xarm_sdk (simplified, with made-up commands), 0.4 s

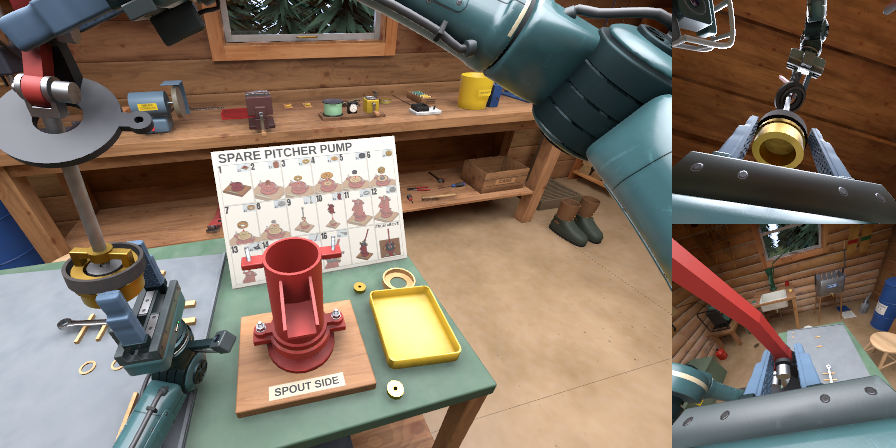R 433 149 499, -9 93 -36, 100 10 0, 29. L 411 164 266, -5 0 100, 100 0 5, 70. Base. Head -11 34. Camera 114 -19 508, 81 -16 -56, -20 -98 0
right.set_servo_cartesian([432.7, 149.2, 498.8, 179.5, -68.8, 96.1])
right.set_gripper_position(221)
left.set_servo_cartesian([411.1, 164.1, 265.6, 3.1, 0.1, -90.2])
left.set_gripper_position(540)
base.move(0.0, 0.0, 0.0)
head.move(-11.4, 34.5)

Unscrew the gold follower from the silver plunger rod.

right.set_servo_cartesian([435.2, 150.5, 497.9, 179.4, -68.8, 96.2])
right.set_gripper_position(2)
left.set_servo_cartesian([412.6, 165.7, 264.2, 2.9, 0.1, -90.2])
left.set_gripper_position(531)
base.move(-0.7, -0.1, 0.0)
head.move(-11.4, 34.4)
